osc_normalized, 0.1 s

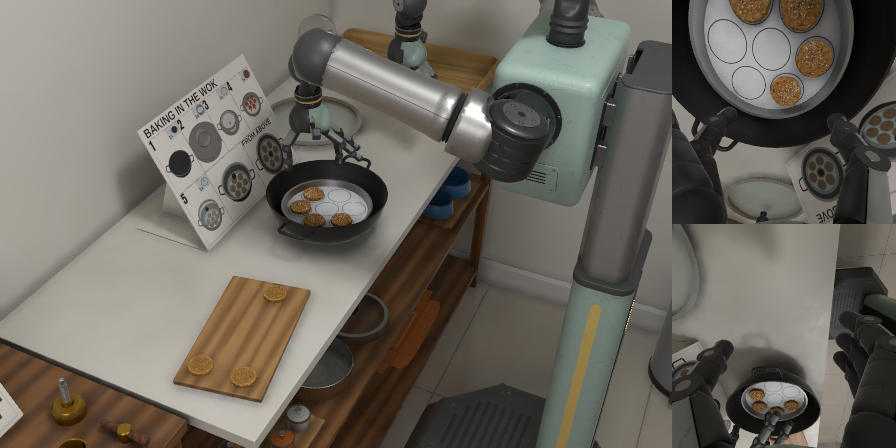R 455 -265 203, 0 0 -100, -100 -1 0, 104, tips 0 -62 145, 23 60 146, 0 60 146, -23 60 146. L 557 10 139, -5 -2 -100, 83 55 -5, 94, tips 0 55 149, 23 -103 129, 0 -56 150, -23 -103 129. Base. Camera -202 1440 1150, 35 -72 -59, -89 -45 1

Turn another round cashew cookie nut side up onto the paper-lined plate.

[0.000, 0.000, 0.000, 0.000, 0.000, 0.000, -0.66, 0.000, 0.000, 0.000, 0.000, 0.000, 0.000, 0.000, 0.000, 0.000, 0.000, 0.000, 0.000, 0.000, 0.000, 0.000, 0.000, 0.000, 0.000, -1.00, 0.000, 0.013, -0.007, 0.000, 0.000, 0.000, 0.000, 0.000, 0.000, 0.000, 0.000, 0.000, 0.000, 0.000, 0.000]
